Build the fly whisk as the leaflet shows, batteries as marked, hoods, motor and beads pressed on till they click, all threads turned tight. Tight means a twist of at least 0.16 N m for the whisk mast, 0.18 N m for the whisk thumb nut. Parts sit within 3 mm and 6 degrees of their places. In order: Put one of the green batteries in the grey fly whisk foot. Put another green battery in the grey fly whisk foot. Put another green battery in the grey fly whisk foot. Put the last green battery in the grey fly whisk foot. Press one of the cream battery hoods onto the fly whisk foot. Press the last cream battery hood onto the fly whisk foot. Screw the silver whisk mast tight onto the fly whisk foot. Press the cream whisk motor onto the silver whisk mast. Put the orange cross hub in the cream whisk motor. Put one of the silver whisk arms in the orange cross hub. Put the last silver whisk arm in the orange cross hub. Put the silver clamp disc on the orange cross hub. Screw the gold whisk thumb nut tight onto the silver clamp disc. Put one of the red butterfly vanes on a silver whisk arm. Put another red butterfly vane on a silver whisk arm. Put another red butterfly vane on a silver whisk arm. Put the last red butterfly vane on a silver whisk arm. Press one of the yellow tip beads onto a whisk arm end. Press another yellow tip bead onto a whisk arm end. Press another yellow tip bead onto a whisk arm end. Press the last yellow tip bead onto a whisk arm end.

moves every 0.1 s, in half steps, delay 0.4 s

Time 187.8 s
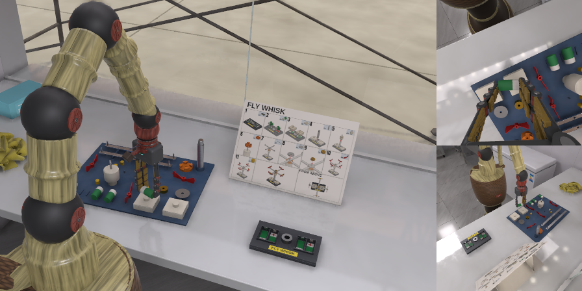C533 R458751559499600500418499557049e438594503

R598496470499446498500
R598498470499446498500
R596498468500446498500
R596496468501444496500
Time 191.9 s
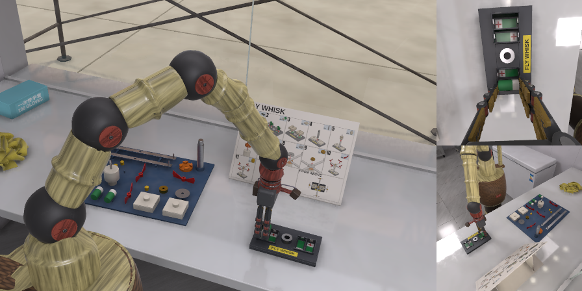C533 R550764530500600501466501406049e491615491

hold
hold
hold
hold
hold
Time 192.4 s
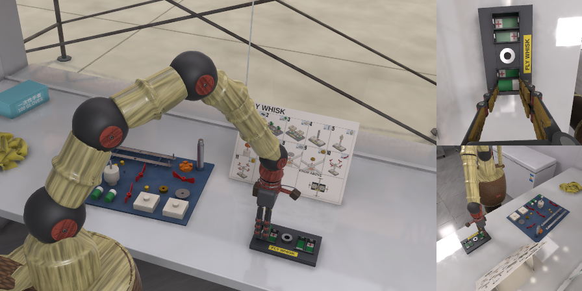C533 R550765530500600501466501406049e491615491

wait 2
R485476502
R469458507500498500504
R436458517
R405476526
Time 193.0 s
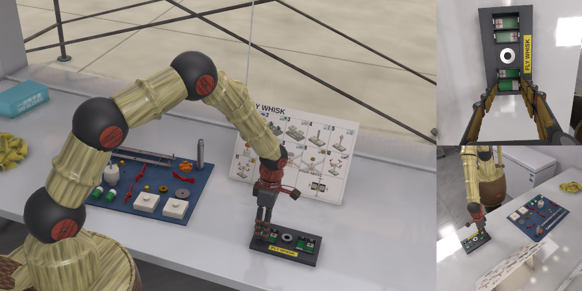C533 R550765530500600501466501406059e491615491

R391490533498498500500
R391494535
R391496535500498502500
R391496533501498502500
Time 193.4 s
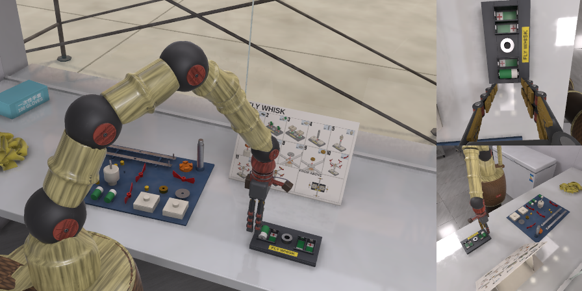C533 R541759533500600501467501406061e486610491

R391494533
R390494531501498502500
R389494533500498502500
R389496533500498502500
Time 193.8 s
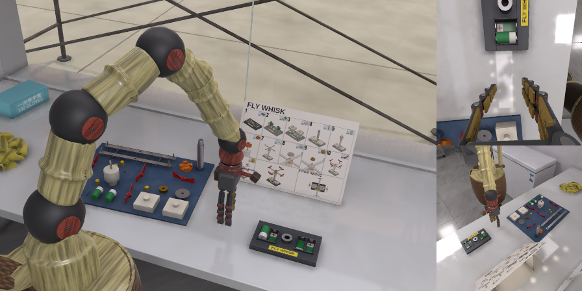C533 R518758541501600500468500405063e473604495

R391496535
R391496533501498502500
R391494533
R391494533501498502500
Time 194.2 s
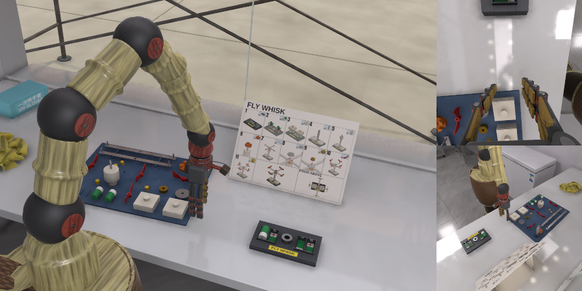C533 R495757548501600500470500405063e461600499

R391496533
R393496533500498502500
R393494533500496502500
R392494535
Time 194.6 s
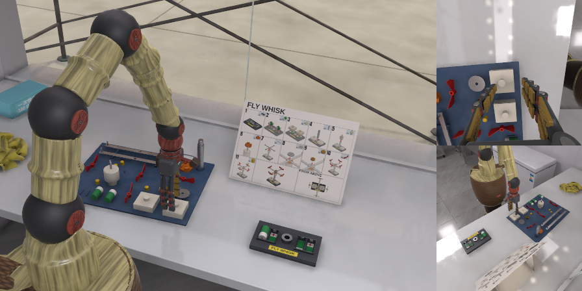C533 R472757555501600500471500404063e449598503

R392494535
R395496534501498504500
R400498531
R408502529
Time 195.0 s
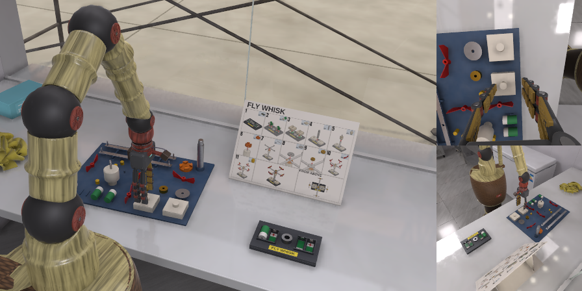C533 R449756562502600499473500404063e437597507

R433508521501498502500
R460512513
R482510506
R496506501
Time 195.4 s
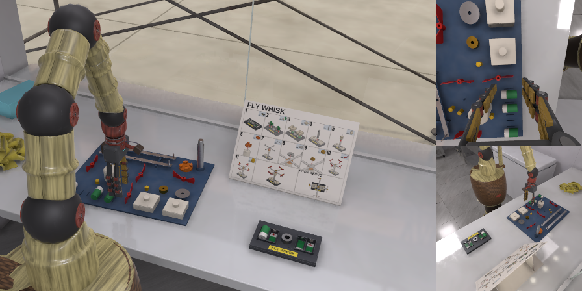C533 R428757569501600499474500404063e425598510

hold
hold
R500496498
hold
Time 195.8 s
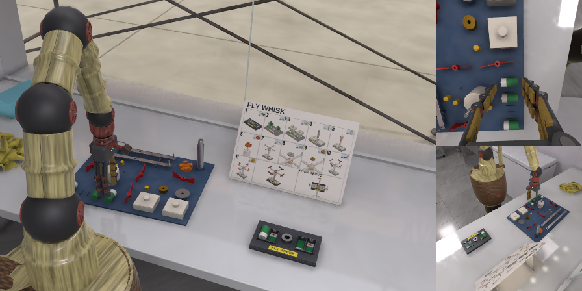C533 R419759572501600500474500403063e420601513

hold
hold
R503496497
hold
R503496497
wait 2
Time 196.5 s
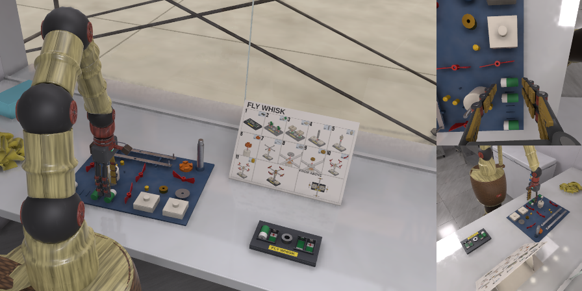C533 R420760572500600500474500403063e420601514

hold
R500512498
R499526498
R499526498
R498516500
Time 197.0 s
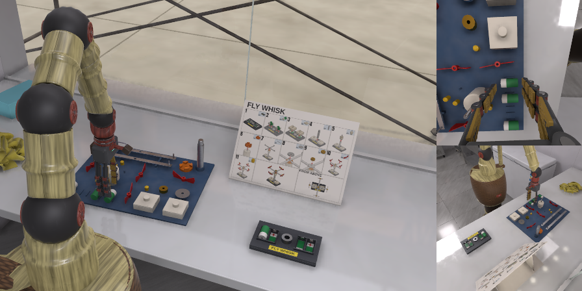C533 R420760572500600500474500403063e420601513

R500508498
hold
hold
R500498498500500500477
